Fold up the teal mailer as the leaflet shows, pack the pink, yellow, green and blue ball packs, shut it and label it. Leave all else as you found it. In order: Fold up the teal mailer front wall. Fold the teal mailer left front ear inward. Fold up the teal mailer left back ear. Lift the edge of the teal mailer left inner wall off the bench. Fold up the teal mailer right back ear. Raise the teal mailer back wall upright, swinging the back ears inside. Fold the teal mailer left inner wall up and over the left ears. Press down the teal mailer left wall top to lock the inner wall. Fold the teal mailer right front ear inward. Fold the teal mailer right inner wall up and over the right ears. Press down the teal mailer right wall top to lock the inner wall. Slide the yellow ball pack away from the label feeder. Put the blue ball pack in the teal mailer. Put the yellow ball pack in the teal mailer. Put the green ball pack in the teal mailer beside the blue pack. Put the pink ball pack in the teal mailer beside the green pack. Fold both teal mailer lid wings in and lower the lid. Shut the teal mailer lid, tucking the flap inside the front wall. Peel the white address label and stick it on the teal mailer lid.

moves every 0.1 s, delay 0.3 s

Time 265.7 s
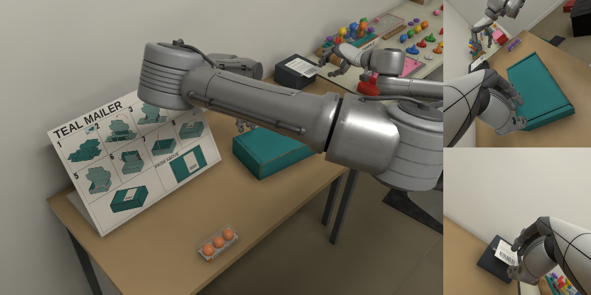C543 R592700563463584541444445562028t515529634i525573636m507573635r489574632e701670483 L519696482491599493424489436020t516467634i525431635m506432635r489430631e480600399

hold
L500499498
hold
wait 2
R500499499e500494506
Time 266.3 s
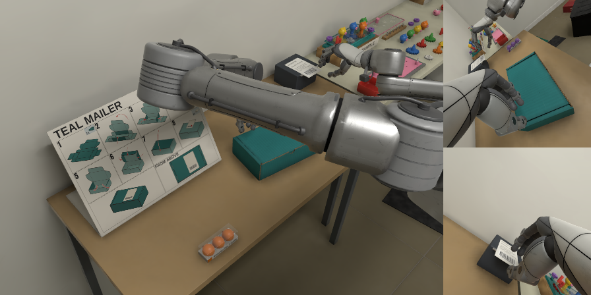C543 R592700563463584541444445562028t515529634i525573636m507573635r489574632e701670483 L519696482491599493424489436020t516467634i525431635m506432635r489430631e479600399

Re503483515
Re505474521
Re504470523
Re502468523
Re500468522
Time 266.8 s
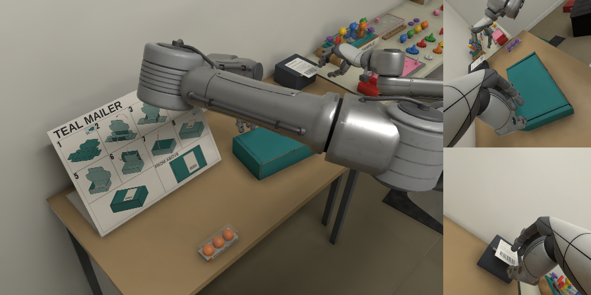C543 R592700563463584541444445562028t515529634i525573636m507573635r489574632e703664488 L519696482491599493424489436020t516467634i525431635m506432635r489430631e479600399

Re497468522
Re494467522
Re492466521
R500498499499500500500e491470518
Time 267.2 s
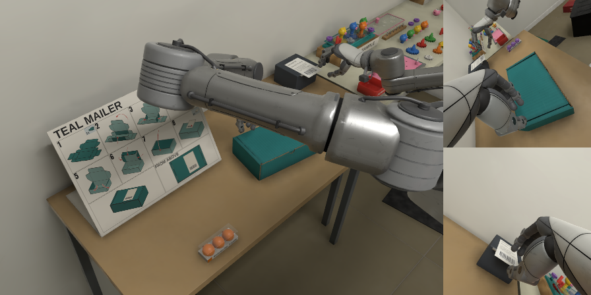C543 R592700563463583541444445562028t515529634i525573636m507573635r489574632e704653495 L519696482491599493424489436020t516467634i525431636m506432635r489430631e479599399

Re493483510
hold
hold
hold
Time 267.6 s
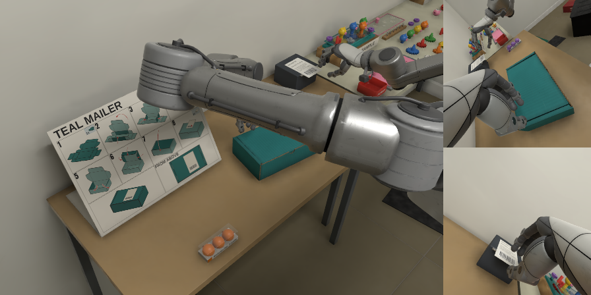C543 R592700563463583541444445562028t515529634i525573636m507573635r489574632e703639503 L519696482491599493424489436020t516467634i525431635m506432635r489430631e479600399

R500500499501500501500
R500506500506500505500
R500513501510499509500
R502517502512499511500e496542480
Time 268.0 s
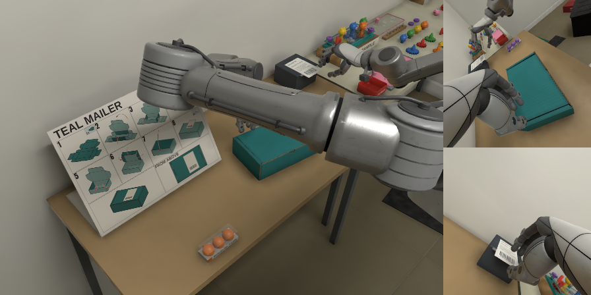C543 R592700563463584540444445562028t515529634i525573636m507573635r489574632e702637504 L519696482491599493424489436020t516467634i525431635m506432635r489430631e479599399

R502519504512500511500
R495518509509500509500
R487514514506499506500
R486506513504499503500
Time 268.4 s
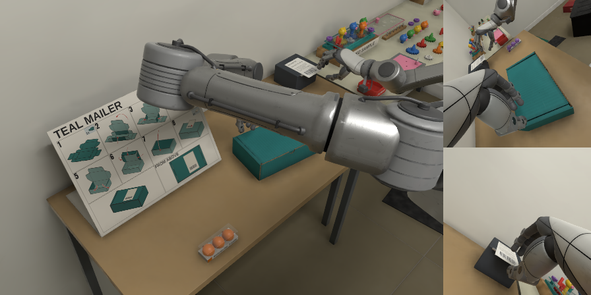C543 R592704565454573550450432554028t515529634i525573636m507573635r489574632e702651497 L519696482491599493424489436020t516467634i525431635m506432635r489430631e479599399

R490501509
R493498507
R494498505
R496498503
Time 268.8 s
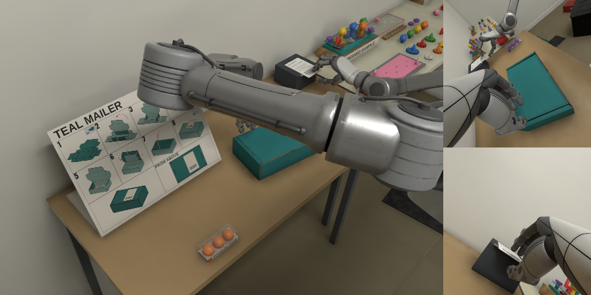C543 R588710570447563557457422546028t515529634i525573636m507573635r489574632e693657497 L519696482491599493424489436020t516467634i525431635m506432635r489430631e479599399

hold
hold
Rt500503500i500497500m500499500r500498500
Rt501506500i500494500m500495500r500494500
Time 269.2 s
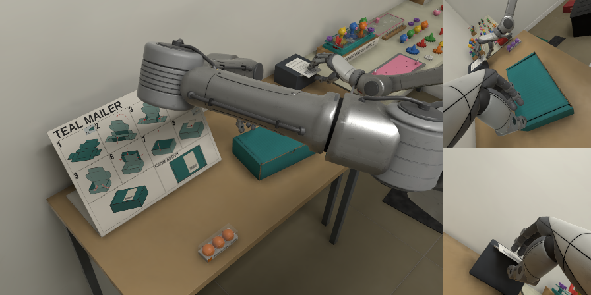C543 R585710573447562557457422546028t515529634i525573636m507573635r489574632e689657498 L519696482491599493424489436020t516467634i525431635m506432635r489430631e479599399

Ri500494500
Rt501505500i500493500m500495500r500494500
Rt501504500i500494499m500495500r500494500
Rt501504500i500493499m500495500r500494500
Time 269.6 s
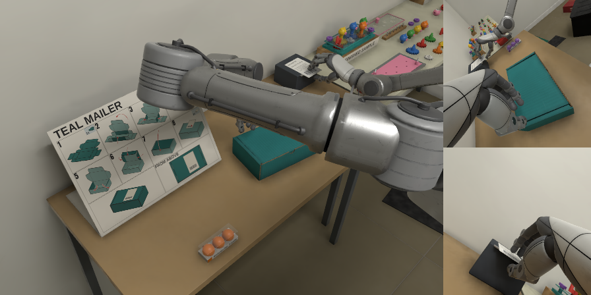C543 R585710573447563557457422546020t516533634i525569636m507570635r489570632e689657498 L519696482491599493424489436020t516467634i525431635m506432635r489430631e479599399

Rt501504500i500494500m500495500r500494500
Rt501504500m500495500r500494500
Rt501504500i500501500m500495500r500494500
Rt501505500m500495500
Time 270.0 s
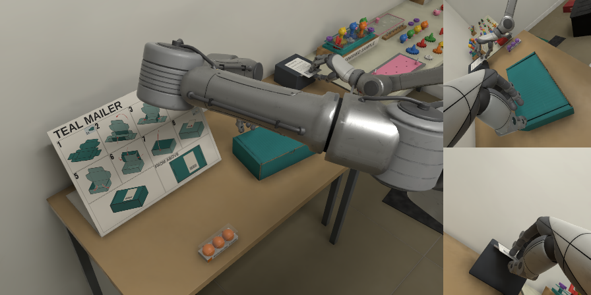C543 R585710573447563557457422546008t517538634i525561635m507563635r489562632e689657498 L519696482491599493424489436020t516467634i525431635m506432635r489430631e479599399

Rt500502499i500497499m499499499r500497499
Rt501508497i499494498m499498498r500497499
Rt501509497i499494499m499497498r500498499
Rt501509497
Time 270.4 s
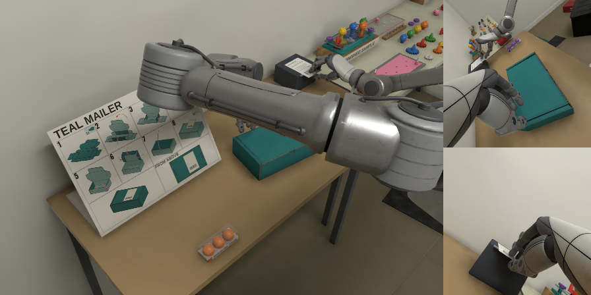C543 R585710573447562557457422546005t516539635i525561635m507560636r489556632e690657498 L519696482491599493424489436020t516467634i525431635m506432635r489430631e479599399

Rt501508498
hold
Rt501508498i499496498
R500499499t501509497i499495498
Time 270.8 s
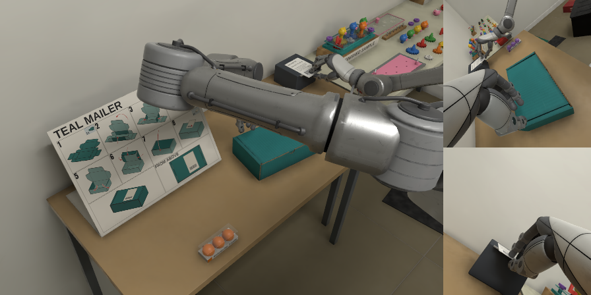C543 R585710573447562557457422545003t517540634i525558636m506560635r489555631e690657498 L519696482491599493424489436020t516467634i525431635m506432635r489430631e479600399

R500494499t501510497
R500489499t501511497i499494498m500497499
R500487499t500510497i499493497m500497499r500498499
R500485498t500510497i498492497r500497498
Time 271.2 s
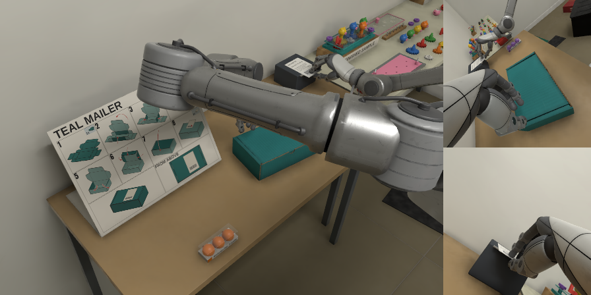C543 R585709573447562557457422546002t517541634i525558635m506559635r489555631e690657498 L519696482491599493424489436020t516467634i525431635m506432635r489430631e479600399

R501480496t500510497i498491497m500497499r500497499
R503475494t500510496r500500501
R504472490t500510496m500496498r500501501
R505473483t500510496r500499500
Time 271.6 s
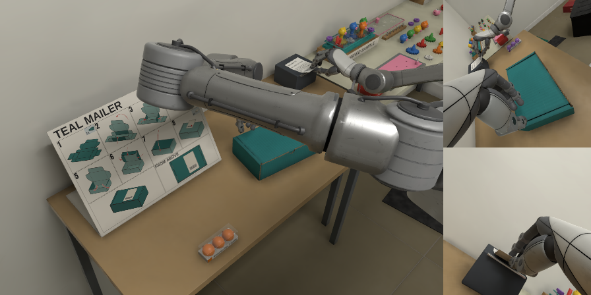C543 R585704573447563557457422546000t518544634i524556635m506558635r489553630e692655499 L519696482491599493424489436020t516467634i525431635m506432635r489430631e479599398

R507477470t499510496e520496494
R508479459t499510497e523496492
R504484453501502501500t499510497e517502490
R498489450501503501500t499510497e507510489
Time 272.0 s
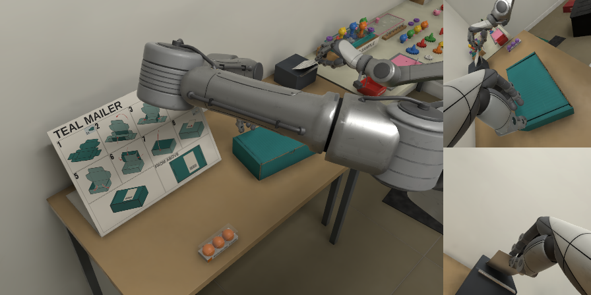C543 R587693568447563557457422546000t518544633i524555635m506557635r489553631e699653497 L519696482491599493424489436020t516467634i525431635m506432635r489430631e479599399

R492493450502504501500t499510496e499517489
R488496449503505502500t499510496e492523489
R486496449502505502500t499510496
R487496449502505502500t499510497
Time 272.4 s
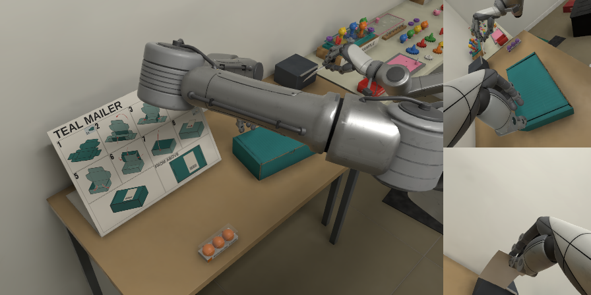C543 R588686545449562560460421547000t517544634i524556635m506557635r489552631e708655492 L519696482491599493424489436020t516467634i525431635m506432635r489430631e479600399

R488496449502505502500t498510497e482530484
R487496449502505502500t498511497e479530483
R487496450502505501500t498511496i499492497e476531480
R485497451502504501500t498511496e473531479
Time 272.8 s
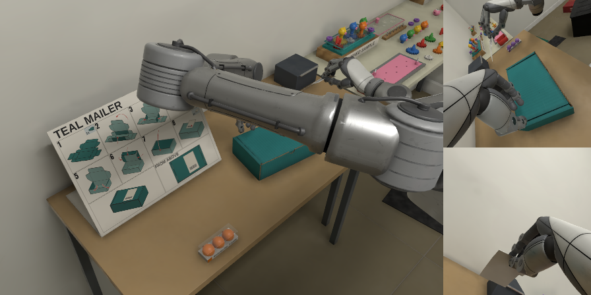C543 R583685526452559565465419547000t517544634i524555635m506557635r489552631e704664487 L519696482491599493424489436020t516467634i525431635m506432635r489430631e479600399

R475498460502503501500t498511496e465527483
R464500470t498511496e456523487
R457502476501500501500t498511496e452519489
R455502477t498511496e451515489
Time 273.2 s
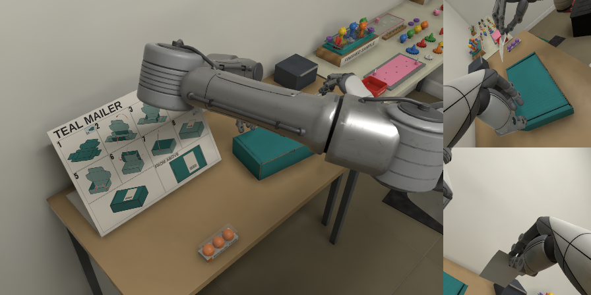C543 R574684503456556570470417547000t517544634i525555635m506558635r489552631e690681476 L519696482491599493424489436020t516467634i525431635m506432635r489430631e479600399

R455501477t498511496e451511489
R459501479t498511496e455508489
R475500487t498511496
Rt497511496
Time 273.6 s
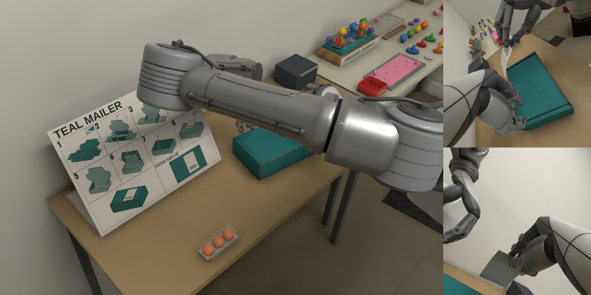C543 R557685494456555571471416546000t517544634i525555635m506558635r489552631e673687472 L518696482491599493424489436020t516467634i525431635m506432635r489430631e479600399

Rt497511496
R503499500t497511496m500496499
Rt497511496
R501499499501500500500t497511496
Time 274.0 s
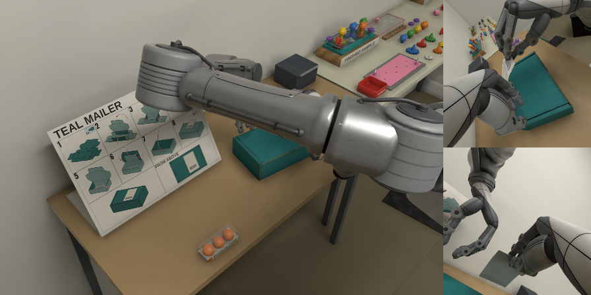C543 R548685490456555571471416546000t517544634i525555635m506558635r489552631e661689468 L518696482491599493424489436020t516467634i525431635m506432635r489430631e479600399

R500506501501499500500t497511496
R500517503500496500500t497511496
R503522500500496500500t497511496
R506521495500498501500t497510496
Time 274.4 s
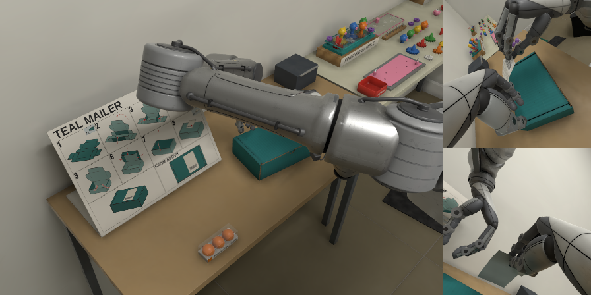C543 R548685490455554571471416546000t517544634i525555635m507557635r489552631e661689468 L518696482491599493424489436020t516467634i525431635m506432635r489430631e479600399

R507519490t497510496e505502496 L508500505
R507518489t497511496 L520502514
R507517490t497511496 L529504521
R507515491t497511496 L531506523
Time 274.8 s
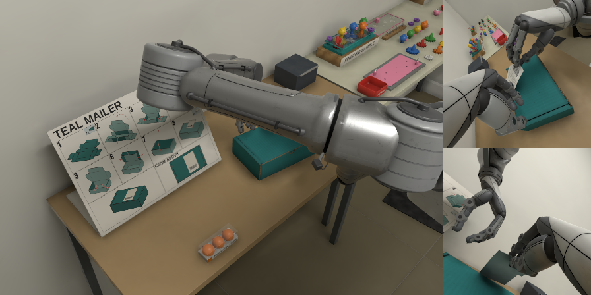C543 R549695489452554569469416544000t517544634i525555635m506557635r489552631e665690468 L519696482491599493424489436020t516467634i525431635m506432635r489430631e479600399

R507514491t497511496 L530510521e518510528
R507514490t497511496 L529516517e519511527
R505510492t496511496 L523518512e515516520
R502504496t496511496m500496498 L514518507e510516511
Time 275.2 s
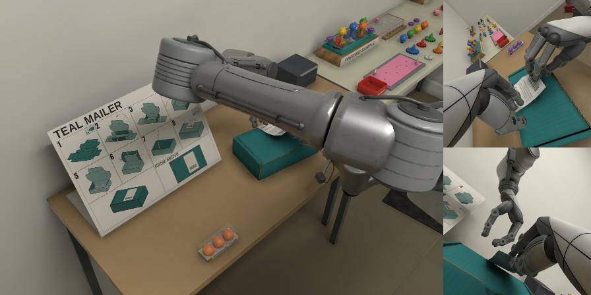C543 R552702484452554569470416545000t517543634i525555635m506557635r489552631e667691465 L530699491491599492424488436020t516467634i525431635m506432635r489430631e485602408

Rt496511496 L506516503e506515506
Rt496511496 L502511500e504510504
Rt496511496 L501508498
Rt496511496 L500505498
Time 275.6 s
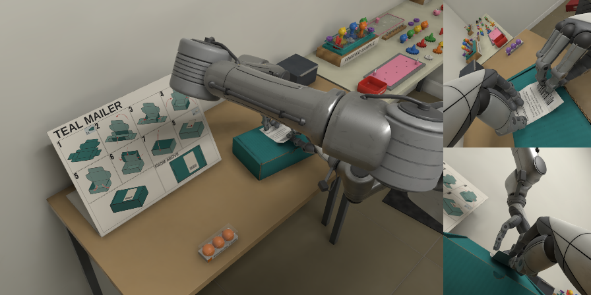C543 R553706482452554569470416544000t517543634i525555635m507557635r489552631e668692463 L539707497491599492424488436020t516467634i525431635m506432635r489430631e491608417

Rt496511496 Lm500498501
Rt496511496m499497498
Rt496511496 Li500497501m500497501
Rt496511496
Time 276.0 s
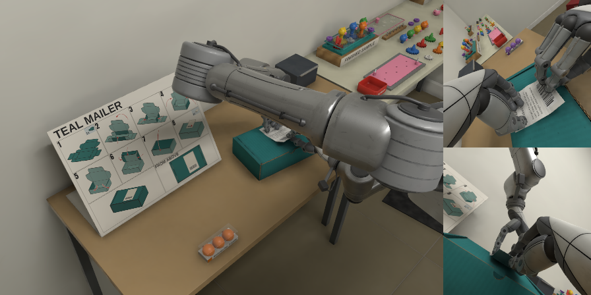C543 R553706482452554569470416545000t517543634i525555635m507556635r489552631e668692463 L539709497492599493424489436018t516467634i525433635m506433635r489430631e492610418

Rt496511496
R500500501t496511496 Li501496501m500496501
Rt496511496 Lm500496502
Rt496511496r500499500 Li501496502
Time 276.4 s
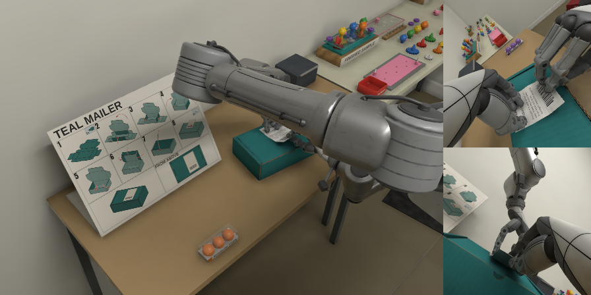C543 R553706482452554569470416545000t517543634i525555635m506556635r489552631e668692463 L539709497492599493424489436018t516467634i525433635m506433635r489430631e492610418

Rt496511496m500498499 Li500496502
Rt496511496 Li500495502m500496502
Rt497508497i498494497
Rt499503499i499498499m500499500
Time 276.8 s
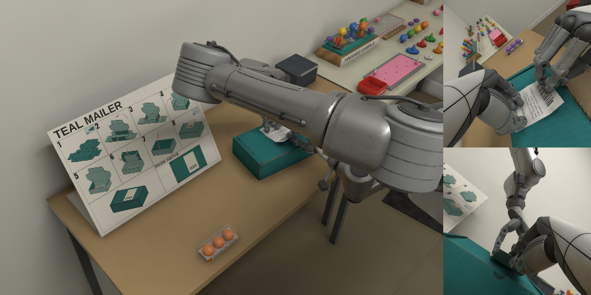C543 R553706482452554569469416545000t517543634i525555635m506556635r489552631e668692463 L539709497492599494424490436019t516467634i525433635m506432635r489430631e492610418

Rt500499500i500501500m500501500r500501500 Li501494501m501496502
hold
Rt500499500i500501500m500501500r500502500
Rt500499500i500501500m500502500r500502500
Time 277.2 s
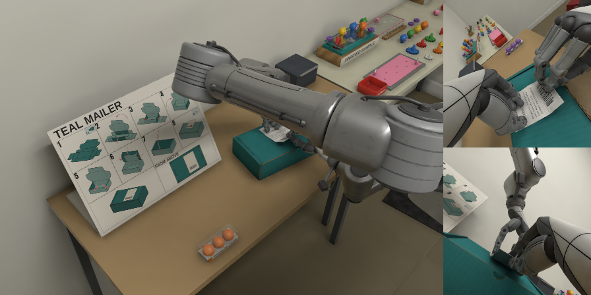C543 R553706482452554569469416545000t517543634i525556635m506557635r489552631e668692463 L539709497492599494424490436019t516467634i525433635m506432635r489430631e492610418

Rt499496500i500503500m500503500r500503500 Li500494502
Rt499492500i500509500m500507500r500509500
Rt498488500i500511500m500509500r500512500 Li500493502m500495502
Rt498488500
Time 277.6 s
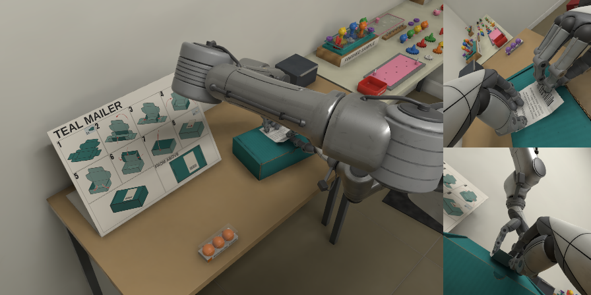C543 R553706482452554569469416545001t517541634i525558635m506559635r489555631e668692463 L539709497492599494424490436019t516467634i525432635m507432635r489430631e492610418

Rt498491500r500507500 Li501493501
Rt499494500
hold
Rt500498500
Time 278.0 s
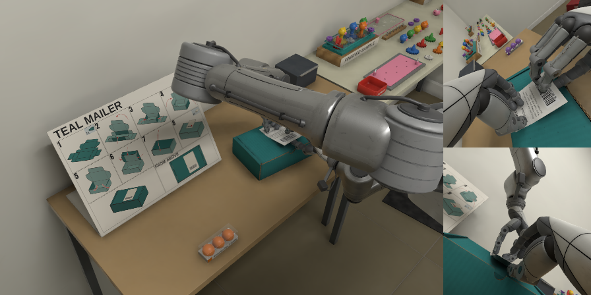C543 R553706482452554569469416545021t515530634i525568635m506568635r489566631e668692463 L539709497492599494424490436019t516467634i525432636m507431635r489430631e492610418

Rt500500501m500501501 Li501493502
hold
Rt500502500
R501500499t500502500
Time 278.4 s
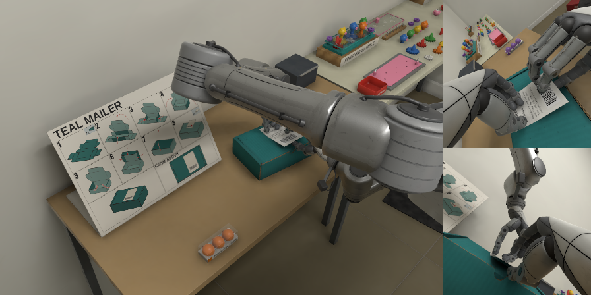C543 R553706482452554569470416545025t515527634i525568635m506568635r488569631e668692463 L539709497492599494424490436020t516467634i525432635m507431635r489430631e492610418

R504499494t501504500
R507498489t501504500
R509498487
R509498486
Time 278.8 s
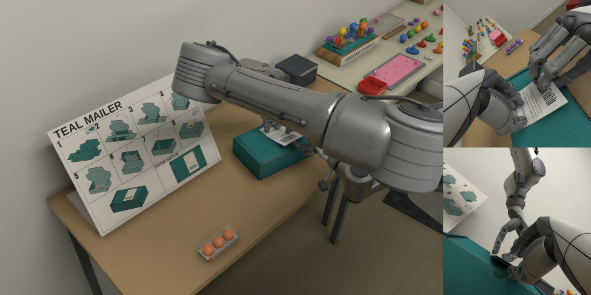C543 R554706481452554569469416545023t515530634i525568635m506569636r488569631e668692463 L539709497492599494424490436020t516467634i525432635m507431635r489430631e492610418

R511501483e506503495
R512503481
R508502489
hold
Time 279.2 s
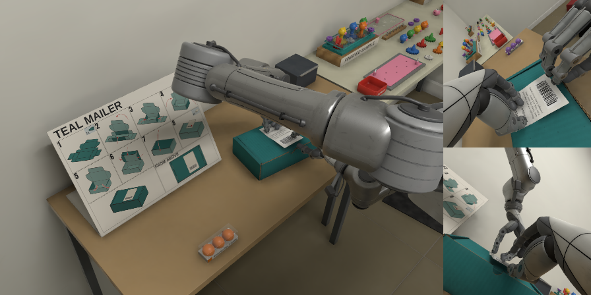C543 R557705476452554569469416545020t516532634i525568635m506569636r488569631e670693460 L539709497492599494424489436020t516467634i525432635m507431635r489430631e492610418

Li501492501
hold
R500501499 Li501492502m500496503
R500507496498501498500
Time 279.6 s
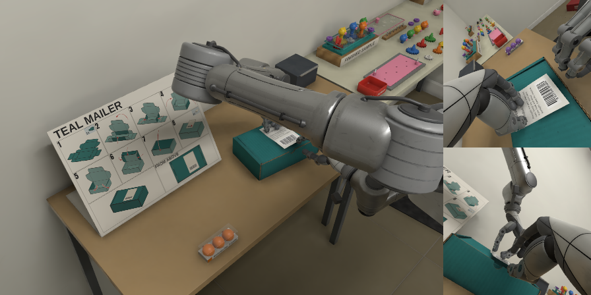C543 R560706472452554569469416545020t516532634i525568635m506569636r488569631e673694458 L539709497492599494424489436020t516467634i525432635m507431635r489430631e492610418

R501514493496501497500 Li501493502
R501517492496502497500
R501517492496502497500
R500517492496502497500
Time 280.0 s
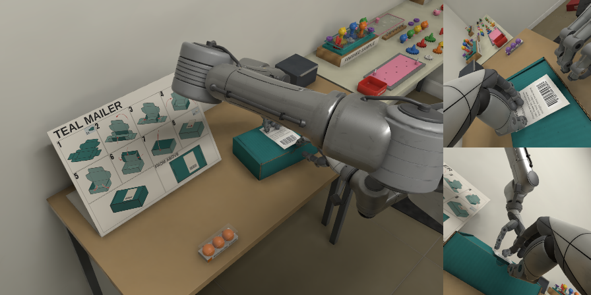C543 R560709471454556568468417547020t516532634i525568635m506569636r488569631e672695457 L539709497492599494424489436020t516467634i525431636m507432636r489430631e492610418

R500517493496502498500 L500505498i501494501
R497513501497501499500 L500504498
R494510508e493498505 L501502497
R496505506499500499500 L505502490m500496501
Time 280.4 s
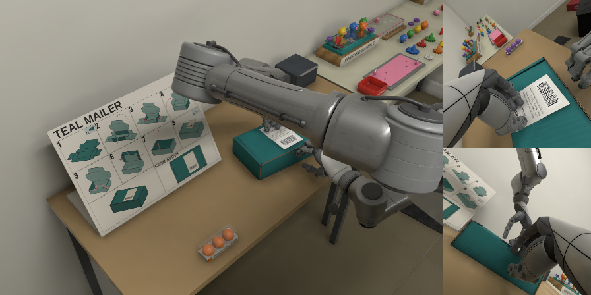C543 R560717467458562566466422552020t516532634i525568635m506569636r488569631e671697451 L539709497492599494424490436020t516467634i525431636m507432636r489430631e492610418

L511503482i500497501m500496501
R501499499 L513503477i500499501
L514503477i500500501
L513504478m500499500
